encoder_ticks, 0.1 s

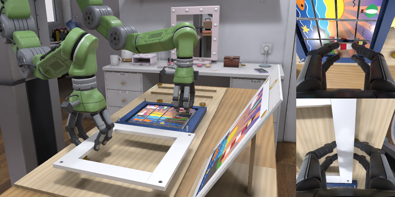R joints 27 -14 54 69 128 138 -79, 444 -380 69, 3 0 -100, -100 1 -3, 34, tips 18 -26 146, 18 25 146, -18 25 146, -18 -26 146. L joints -21 34 15 50 137 124 67, 600 0 62, 0 0 -100, 0 100 0, 28, tips 18 21 146, 18 -22 146, -18 -23 146, -18 24 146. Torso joints 792. Base. Camera 851 -983 400, -35 89 -29, 93 36 -3
2356,1894,2667,2834,3503,3623,1146,34,18,-26,146,18,25,146,-18,25,146,-18,-26,146,1811,2440,2224,2615,3606,3457,2815,28,18,21,146,18,-22,146,-18,-23,146,-18,24,146,792,0,0,2048

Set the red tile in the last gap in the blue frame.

2357,1890,2666,2841,3508,3620,1148,20,18,-2,136,18,-6,133,-18,-6,134,-18,8,130,1811,2439,2222,2616,3608,3455,2816,13,18,9,141,18,-3,139,-18,-1,138,-18,2,138,793,0,0,2048
